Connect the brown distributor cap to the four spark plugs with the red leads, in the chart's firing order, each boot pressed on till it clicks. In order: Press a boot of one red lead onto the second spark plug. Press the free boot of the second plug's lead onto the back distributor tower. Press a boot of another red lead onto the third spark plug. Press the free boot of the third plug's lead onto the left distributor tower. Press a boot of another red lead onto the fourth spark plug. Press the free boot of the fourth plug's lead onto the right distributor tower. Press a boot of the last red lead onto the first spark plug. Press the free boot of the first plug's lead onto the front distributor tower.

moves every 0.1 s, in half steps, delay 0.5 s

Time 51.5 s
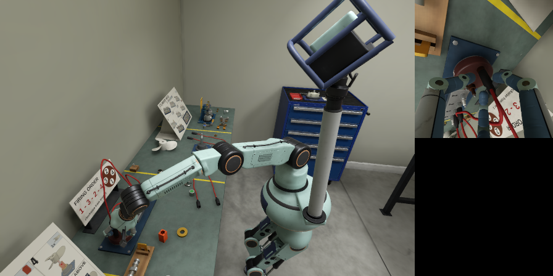C530 R418689398456587523415452521036t500474646i523513647m477513646e521618426

R568502554476520475500
R567502557476520475500
R568506559476520475500
R568508559475522477500
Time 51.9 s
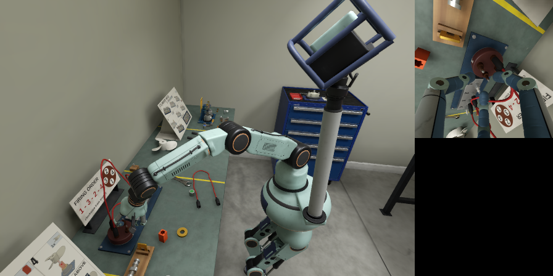C530 R432681405468593517413464533036t500474646i523513647m477513646e526598435

R568508559475522477500
R570510560477522476500
R568512561477522476500
R568512559475522477500
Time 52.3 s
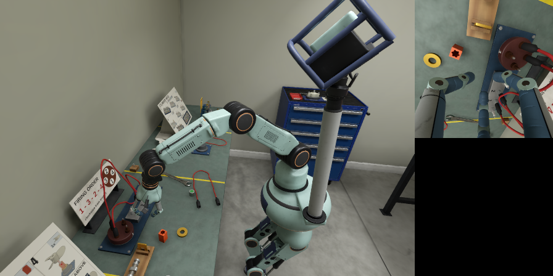C530 R445681415485599506414484548037t500473646i523513647m477513646e530588444

R570514558476522479500
R570514558476522479500
R570516560476522479500
R568516561476522479500
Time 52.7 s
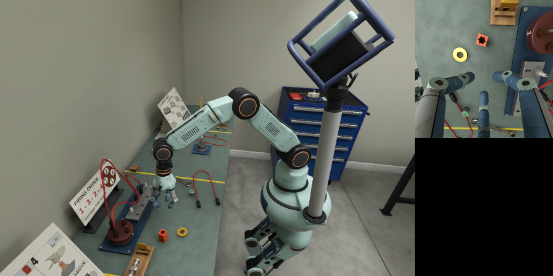C530 R461683427501599488422508562037t500473646i523513647m477513646e535579455

R570518558476522481500
R570520558476522481500
R571524557476522481500
R571528555476522481500
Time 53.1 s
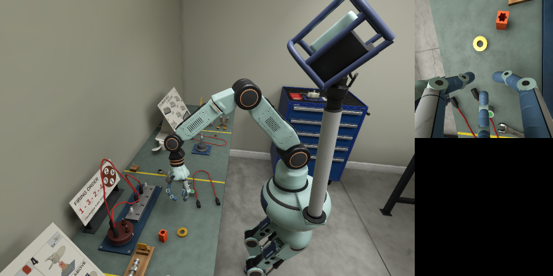C530 R476685439512594469437531571037t500473646i523513647m477513646e539574465

R569530552477522483500
R569538550477522483500
R563546545479522482500
R549552531482518485500
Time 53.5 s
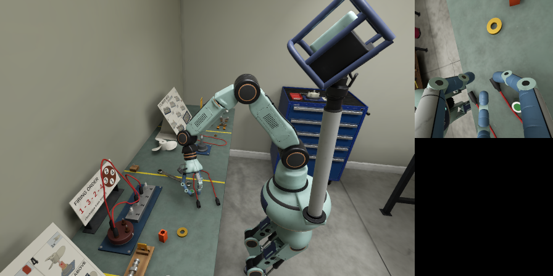C530 R492689452518584449455553572037t500473646i523513647m477513646e541573476

R531552516488512491500
R515532505494506496500
R506510500
hold
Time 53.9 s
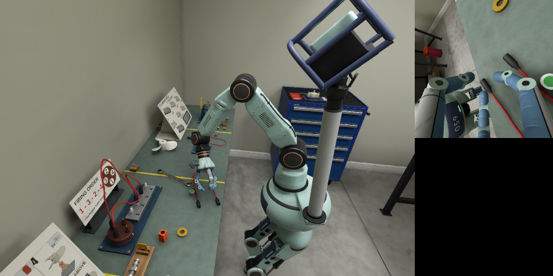C530 R507695463517571432476570567037t500473646i523513647m477513646e539577488

R500500500
R499502496
R504510475500498500500
R510518456
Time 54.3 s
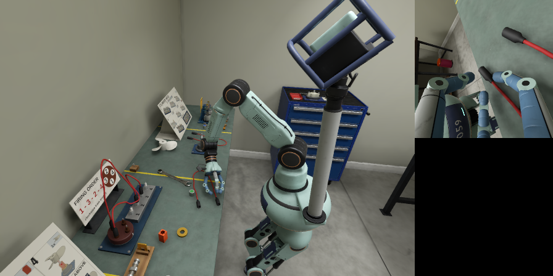C530 R515705467515562423488578561037t500473646i523513647m477513646e534585498

R508528463499498498500
R505534483
R501524496
hold
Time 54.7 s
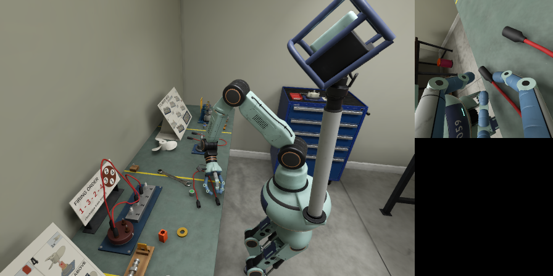C530 R515705467515562423488578561037t500473646i523513647m477513646e534585498

Ri500504501
Ri500505501m500504501
Rt500505500i495501501m505501501
R499506498t500511500i490498501m510497501
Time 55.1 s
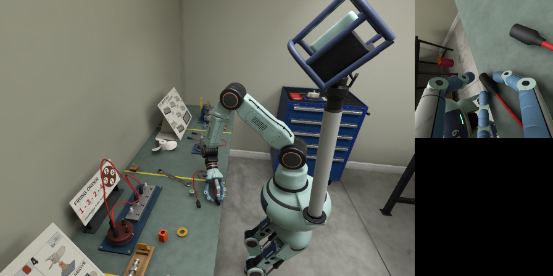C530 R517711460517562423488579560036t500473646i523512646m477513646e530589495

R499508498t500511501i489497501m510497501
R500508500t500501500i497502500m502502500
R500508500t500503498i493499497m507499497
Rt500507495i487497493m512497493
